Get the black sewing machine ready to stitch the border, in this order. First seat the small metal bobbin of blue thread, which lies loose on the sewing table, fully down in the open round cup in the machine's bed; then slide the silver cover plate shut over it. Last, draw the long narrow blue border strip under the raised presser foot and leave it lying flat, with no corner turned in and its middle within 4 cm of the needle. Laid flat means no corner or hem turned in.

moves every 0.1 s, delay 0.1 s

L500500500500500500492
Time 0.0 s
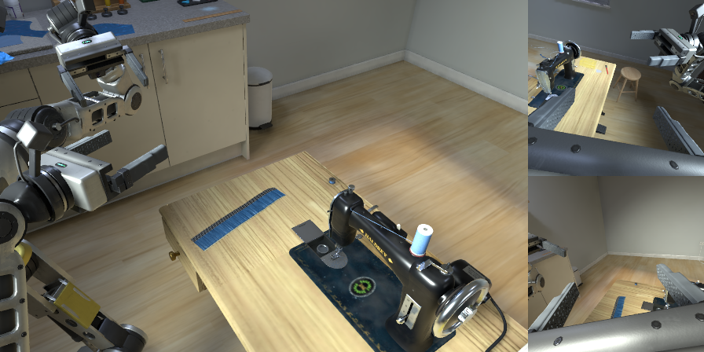C539 R453582378553507584584488448110e421637290 L433585423557537427420505440110e407627499

L509507506500496501500
L524518516500490502491
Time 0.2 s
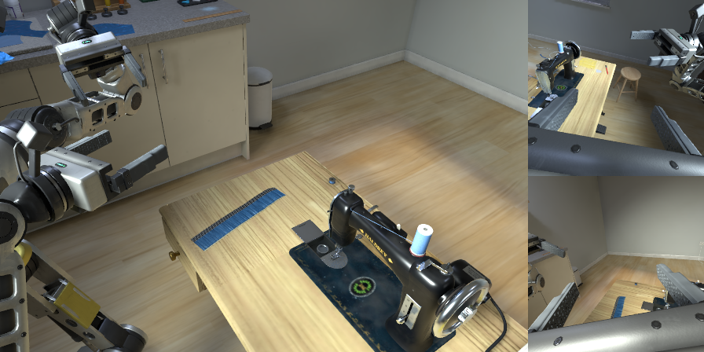C539 R453582378553507584584488448110e421637290 L433585424557538427420505440102e407627499

L534526523500485503500
L537529525501484504492
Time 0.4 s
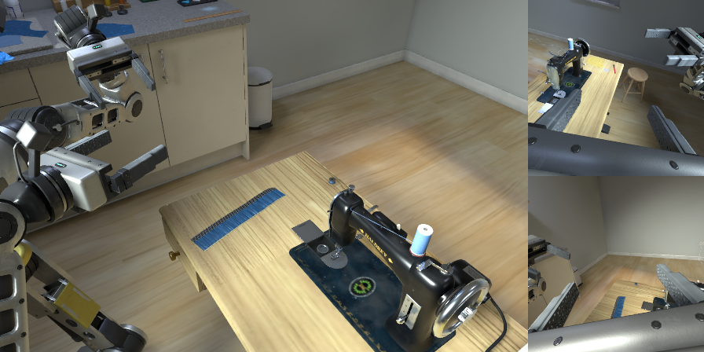C539 R453582378553507584584488448110e421637290 L440590428562539432426503433093e407631498

L537528525501484504500
L537528525501484504493
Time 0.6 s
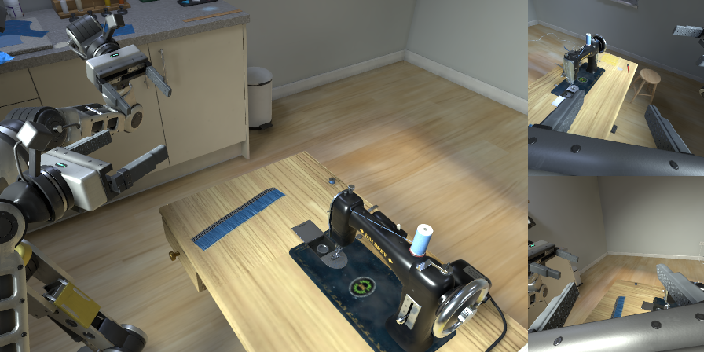C539 R453582378553507584584488448110e421637290 L447596433569541440434501425085e406638495

L536528525501483504500
L536528525501483504491
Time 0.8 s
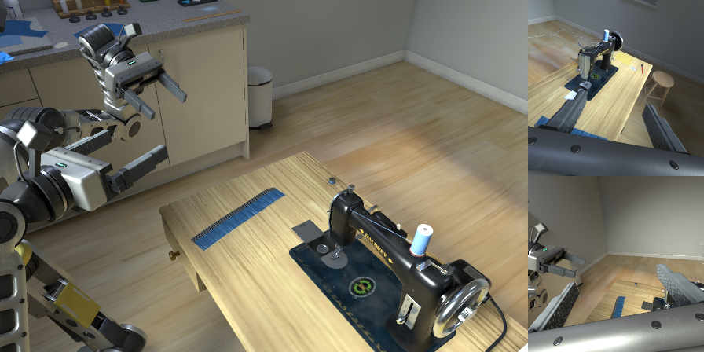C539 R453582378553507584584488448110e421637290 L455602438574543448443500418078e405643493

L536529525501484503500
L536529525501484503492
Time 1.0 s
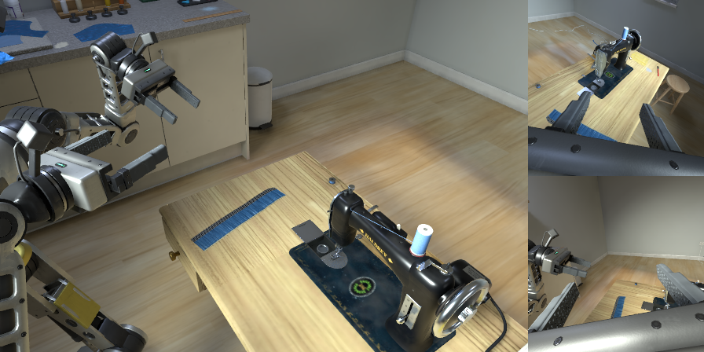C539 R453582378553507584584488448110e421637290 L463608443578546458453499412069e402647492

L535530525501484503500
L535531524501484503500e488506499
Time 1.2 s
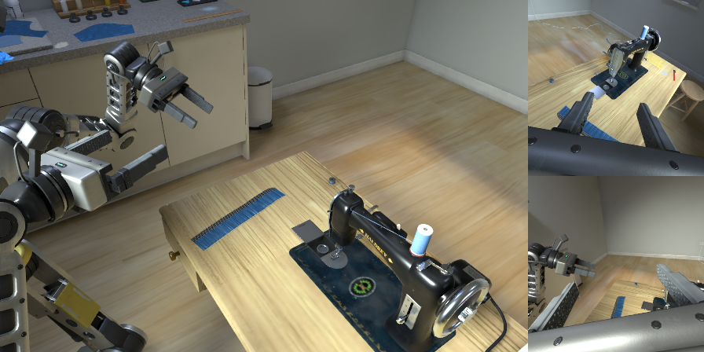C539 R453582378553507584584488448110e421637290 L471614448581548467464498407061e400650491

L534533523500485503500
L532535523500485503500
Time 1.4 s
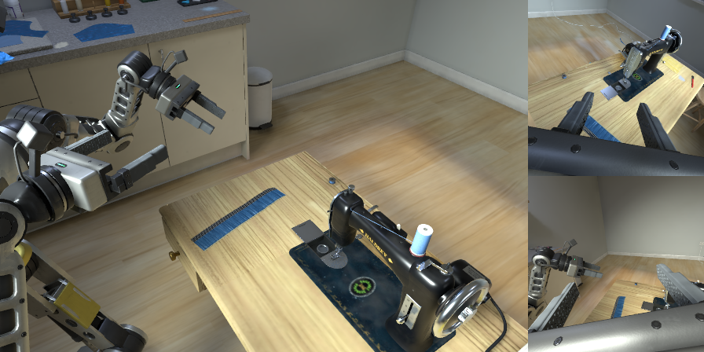C539 R453582378553507584584488448110e421637290 L478621453583550477474498403061e397652490

L531536522501486503500
L530537521501487503500
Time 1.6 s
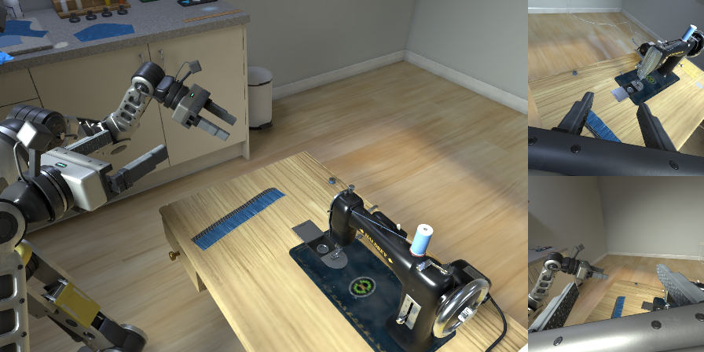C539 R453582378553507584584488448110e421637290 L484629458584552486485497401061e396653489

L529538520500487502500
L527540519500487502500
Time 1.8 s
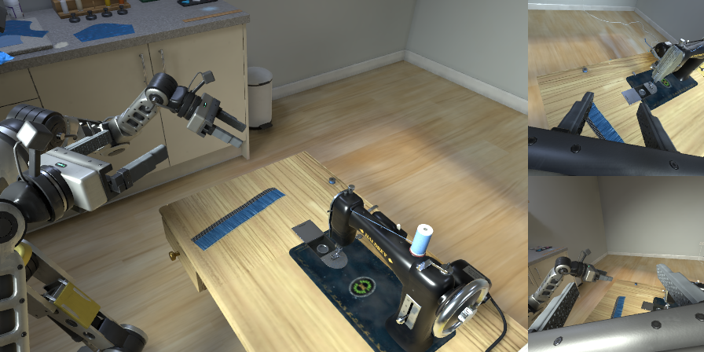C539 R453582378553507584584488448110e421637290 L491636462584554494494498400061e395654489

L527540519501488502500
L527540519501488503500
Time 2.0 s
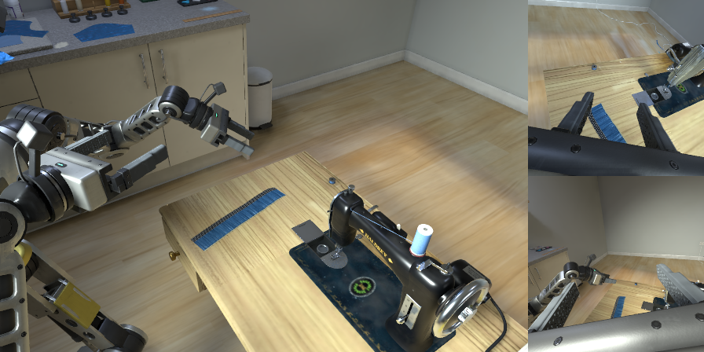C539 R453582378553507584584488448110e421637290 L496645466583555501503498400061e395656487

L527541518500488503500
L526541518500488502500
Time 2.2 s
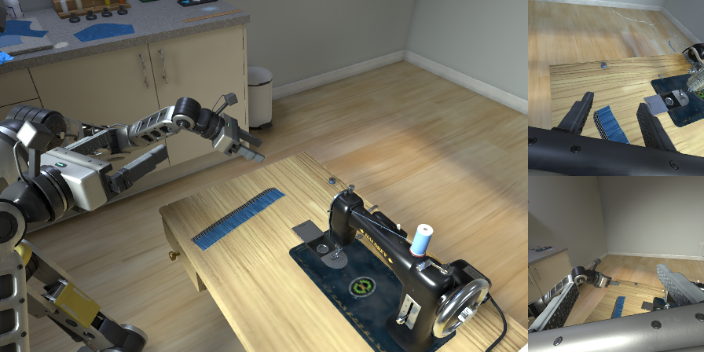C539 R453582378553507584584488448110e421637290 L502654470581557509512499401061e397657486

L526540518501489502500
L526540518501489502500
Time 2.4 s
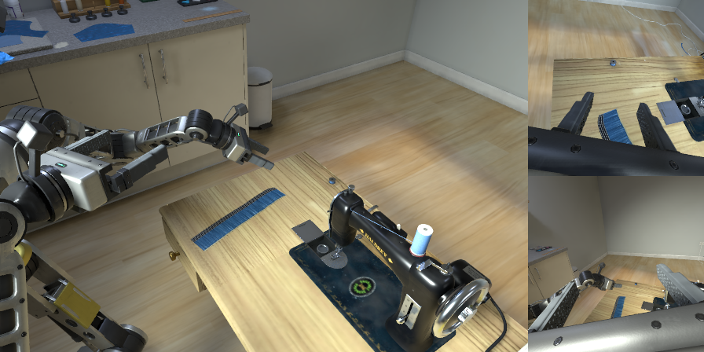C539 R453582378553507584584488448110e421637290 L508663474579559516520499402061e400659484

L520530514500491502500
L509514506
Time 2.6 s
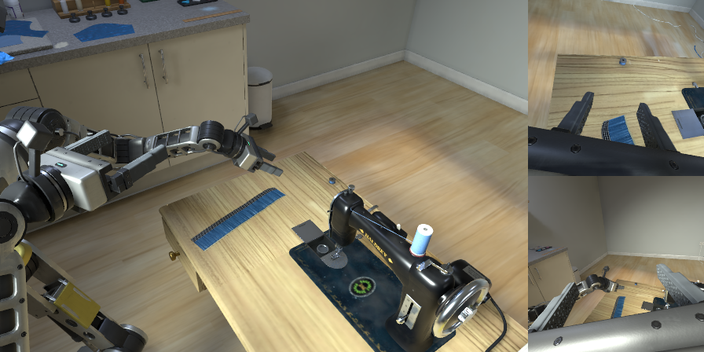C539 R453582378553507584584488448110e421637290 L513671478577560522528500404061e403661480

hold
L500500500
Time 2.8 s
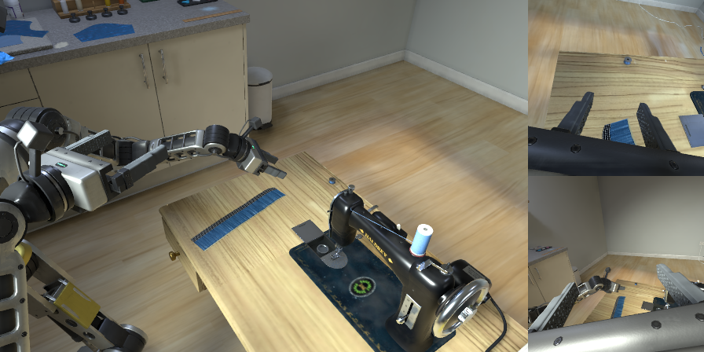C539 R453582378553507584584488448110e421637290 L514673479576561524530500405061e405662479

L501500500500500500494
L511503502
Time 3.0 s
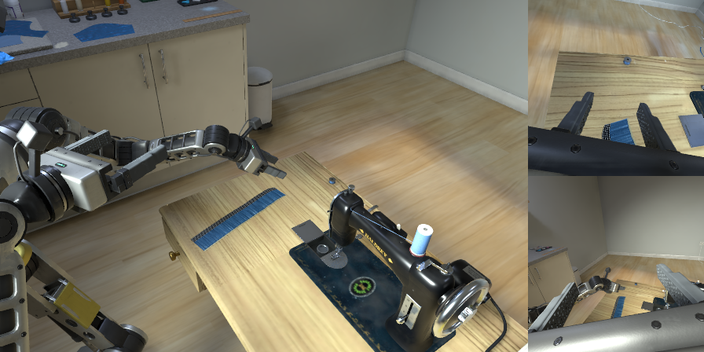C539 R453582378553507584584488448110e421637290 L514673479576561524530500404059e405662479

L526507505500500500496
L536510506500500501500
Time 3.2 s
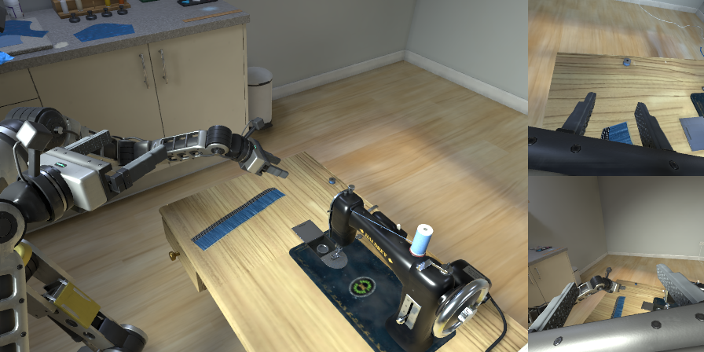C539 R453582378553507584584488448110e421637290 L517673479576561524530500404051e406662478

L538510506499500501495
L538510506499500501500
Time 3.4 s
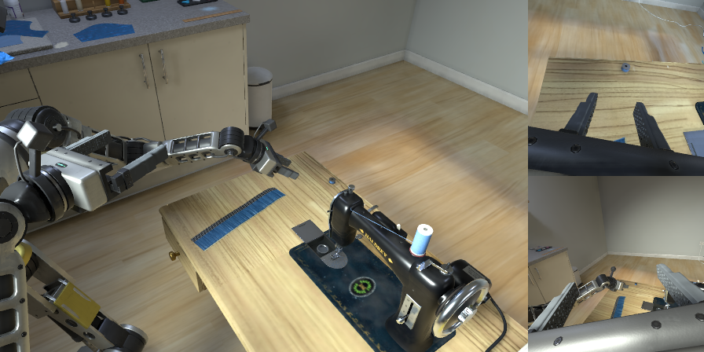C539 R453582378553507584584488448110e421637290 L525676480575561524530500405046e413661476

L539511506500500501496
L539511506500500501500e535481488
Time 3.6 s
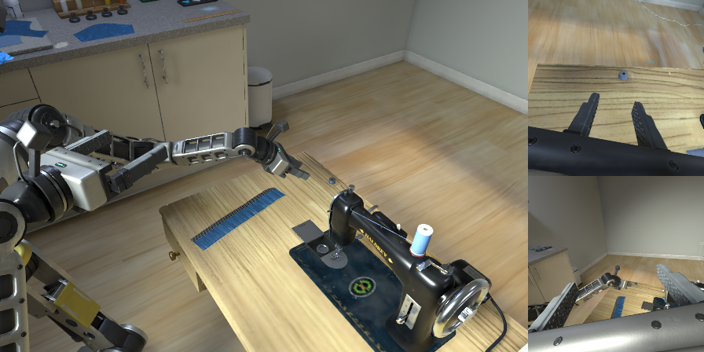C539 R453582378553507584584488448110e421637290 L533678482575562523530500405042e420659473

L539511506499500501495e536474490
L536510508499500501500e536471488
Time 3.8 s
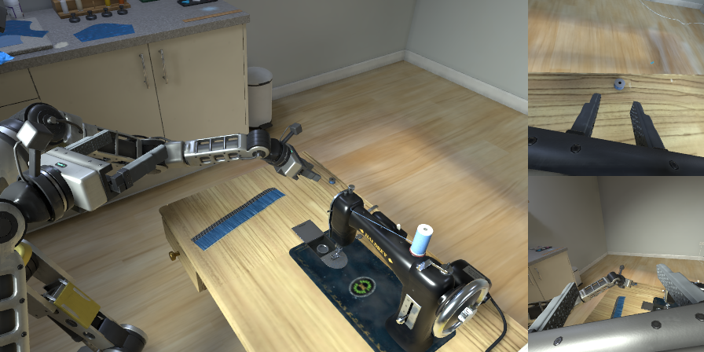C539 R453582378553507584584488448110e421637290 L542681483574563523530500405037e427655470

L533509506e535471483
L528507505500500501500e533470479
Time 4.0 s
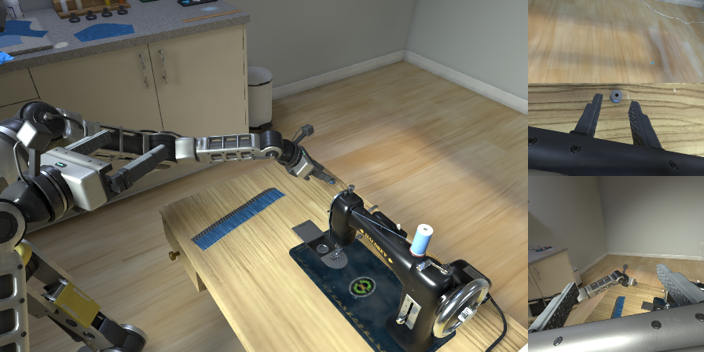C539 R453582378553507584584488448110e421637290 L549683484574564523530500405037e435649467

L517503503
hold
